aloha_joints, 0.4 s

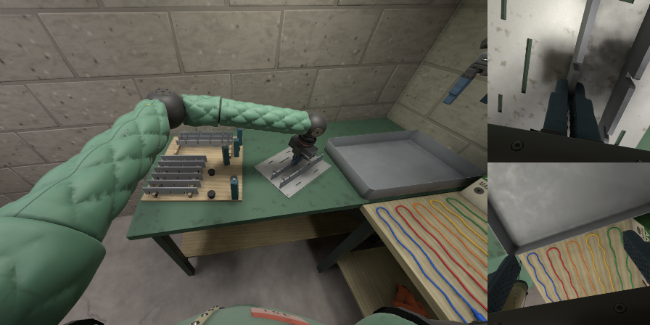R joints -3 108 9 97 108 -93 10, 623 -714 351, 0 0 -100, 0 -100 0, 110. L joints 89 1 -100 90 81 -85 36, 690 -261 41, 13 9 -99, -81 -57 -15, 5. Torso joints 606. Base. Head -2 43. Camera 144 -11 569, 72 -2 -69, -3 -100 -1
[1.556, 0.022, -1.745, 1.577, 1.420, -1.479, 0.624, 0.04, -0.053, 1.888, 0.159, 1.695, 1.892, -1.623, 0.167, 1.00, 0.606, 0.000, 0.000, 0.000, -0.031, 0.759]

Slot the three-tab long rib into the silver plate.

[1.545, 0.023, -1.747, 1.569, 1.435, -1.462, 0.614, 0.00, -0.057, 1.883, 0.155, 1.697, 1.887, -1.617, 0.168, 1.00, 0.611, 0.000, 0.000, 0.000, -0.031, 0.759]
